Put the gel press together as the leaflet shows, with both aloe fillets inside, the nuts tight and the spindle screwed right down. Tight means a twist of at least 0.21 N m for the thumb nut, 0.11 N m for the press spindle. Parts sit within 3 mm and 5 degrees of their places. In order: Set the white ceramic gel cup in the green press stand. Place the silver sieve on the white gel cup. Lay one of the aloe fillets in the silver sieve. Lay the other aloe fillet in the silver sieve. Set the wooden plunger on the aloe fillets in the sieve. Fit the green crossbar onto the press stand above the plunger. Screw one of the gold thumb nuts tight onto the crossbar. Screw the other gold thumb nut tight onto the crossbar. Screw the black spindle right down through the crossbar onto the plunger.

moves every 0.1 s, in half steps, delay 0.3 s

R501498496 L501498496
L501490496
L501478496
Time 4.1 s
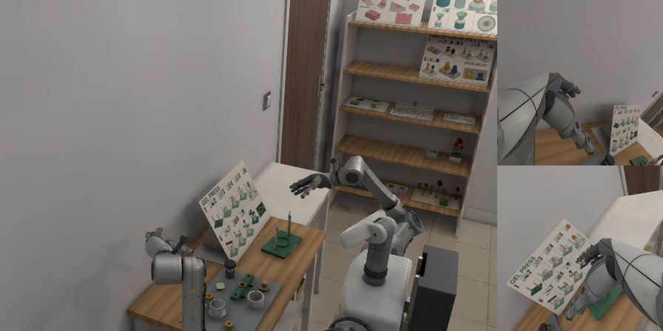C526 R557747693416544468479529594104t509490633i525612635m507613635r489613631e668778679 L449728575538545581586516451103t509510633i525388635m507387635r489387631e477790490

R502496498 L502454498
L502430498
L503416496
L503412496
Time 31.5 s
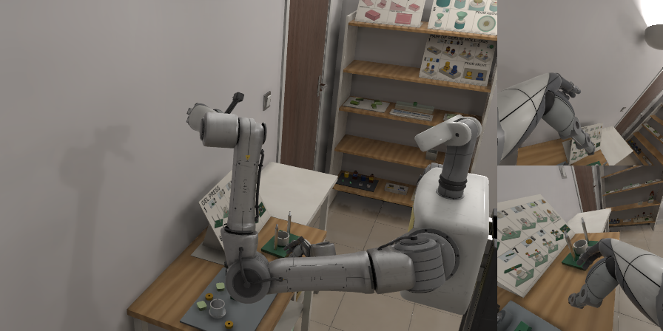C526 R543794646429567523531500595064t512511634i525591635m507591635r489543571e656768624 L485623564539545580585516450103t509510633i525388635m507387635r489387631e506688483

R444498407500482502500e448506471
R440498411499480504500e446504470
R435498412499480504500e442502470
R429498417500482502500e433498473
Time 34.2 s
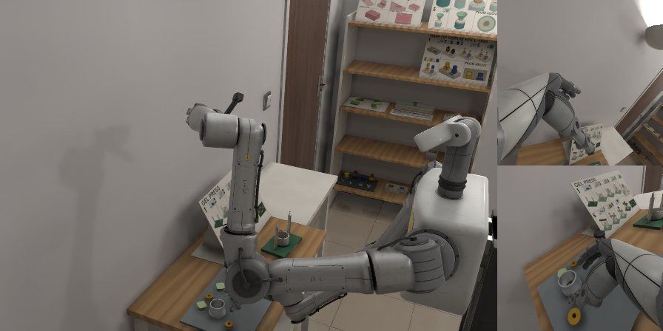C526 R493795586423563490487500599064t512511634i525591635m507591635r489543571e614766602 L485623564539545580585516450103t509510633i525388635m507387635r489387631e506688483

R474518500502500502500e466484495
R482516500t500502500i500498500m500498500
R490508501t501505500i500495500m500495500
R496504499t501508500i500492500m500491500
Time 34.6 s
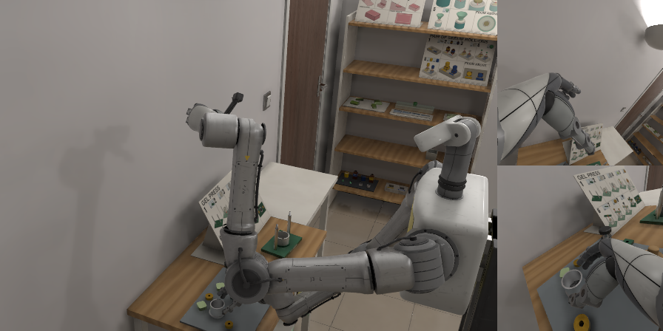C526 R486800588423563490487500599064t512511634i525591635m507591635r489543571e609764601 L485623564539545580585516450103t509510633i525388635m507387635r489387631e506688483

R498500500t502510500i500490500m500490500
Rt501509500i500495500m500495500
Rt500499500i500495500
Rt500501500i500499500m500498500
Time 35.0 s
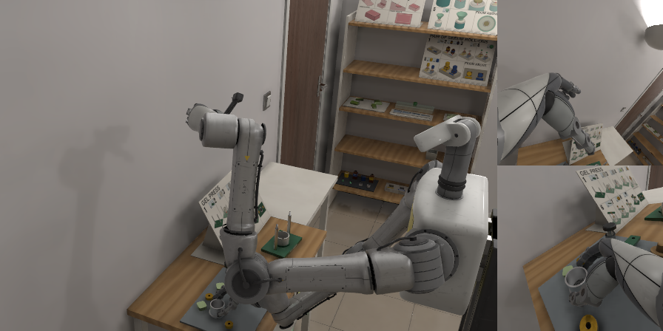C526 R483803588422562490487499599055t513515634i525587636m507586635r489543571e605762600 L485623564539545580585516450103t509510633i525388635m507387635r489387631e506688483

Rt500506499i500496499m500495499r500500498
Rt501513498i500495499m500494498r500500497
Rt501513498m500494498r500500497
Rt501514498i499494499m500493498r500500497
R504494501t501513498r500500497
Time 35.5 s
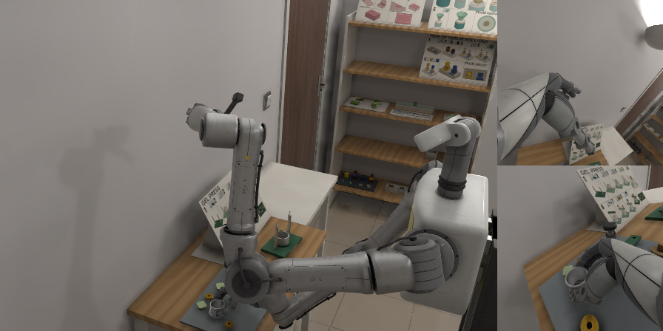C526 R483803588423562490487499599046t513518634i526580635m507581636r489543570e605762600 L485623564539545580585516450103t509510633i525388635m507387635r489387631e506688483

R504488501t501513498r500500497
R504476503t501513498r500500497
R502466500t501513498r500501497
R502460500t501513498r500501497
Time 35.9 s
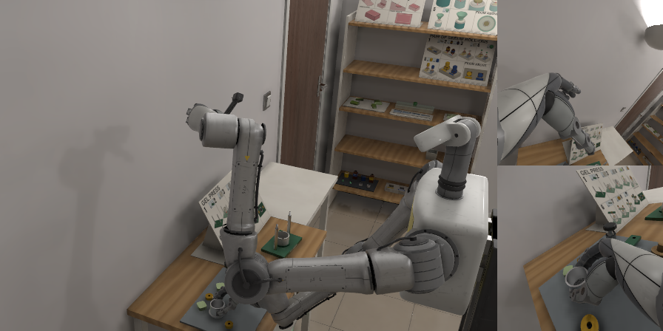C526 R483803588423562490487499599045t513519634i525580635m507581635r489543566e605762600 L485623564539545580585516450103t509510633i525388635m507387635r489387631e506688483

R502464500t501513498r500501497
R502476500t501513498r500501498
Rt501513498
Rt501513498r500502499
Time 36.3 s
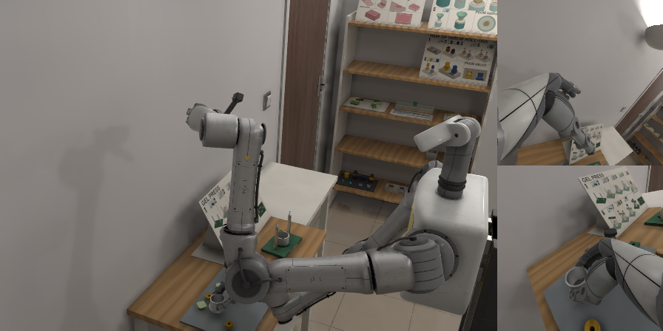C526 R483796588423563490487499599045t513519634i525580635m507581635r489544563e605762600 L485623564539545580585516450103t509510633i525388635m507387635r489387631e506688483

Rt501513498
R504498503t501513498
R513496508t501513498
R524496515500504500500t501513498
R541496528498508500500t501513498e526508518
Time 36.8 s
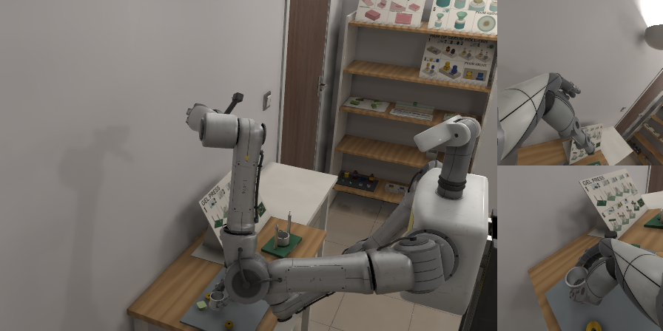C526 R483794588423562490487499599045t513519634i525580635m507581635r489546561e605762601 L485623564539545580585516450103t509510633i525388635m507387635r489387631e506688483

R553494540498510500500t501513498e537512525
R571494552500512500500t501513498e554518530
R585494560500516500500t501513498e565520529
R590492565500518500500t501513498
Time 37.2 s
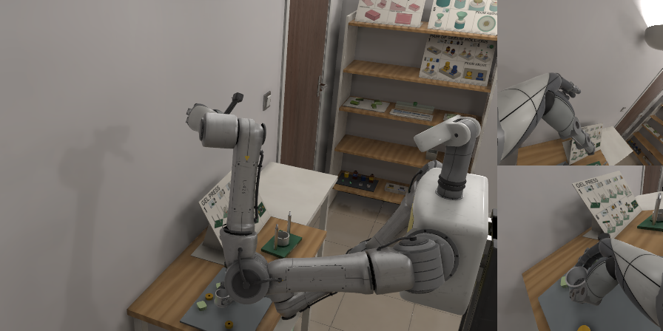C526 R488794592422563493491500600045t513519634i525580635m507581635r489547560e609764603 L485623564539545580585516450103t509510633i525388635m507387635r489387631e506688483

R589492569502518500500t501513498
R585492572502518500500t501513498e567512529
R580492576500518500500t501513498e562506531
R576492581500518500500t501513498e560502533
